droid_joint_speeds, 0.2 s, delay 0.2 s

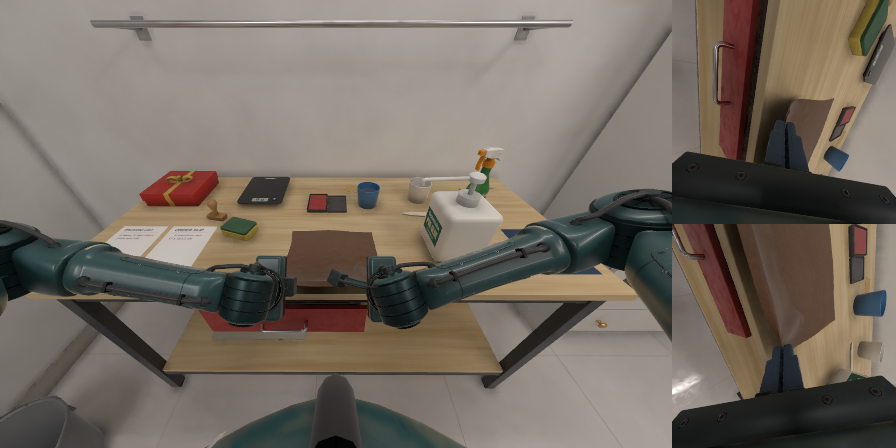R joints 89 30 -111 129 33 -85 19, 434 -83 803, 68 1 -73, 73 0 68, 2. L joints 83 40 -106 132 29 -85 10, 437 120 801, 68 0 -73, 73 -1 68, 2. Torso joints 277. Base. Head 0 38. Camera 116 0 1218, 79 0 -62, 0 -100 0

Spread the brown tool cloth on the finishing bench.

[-0.14, -0.07, -0.12, 0.07, -0.27, -0.16, 0.16, 0.97, -0.15, -0.02, -0.13, 0.07, -0.32, -0.09, 0.13, 0.97, 0.000, 0.000, 0.000, 0.00, 0.00, 0.00]
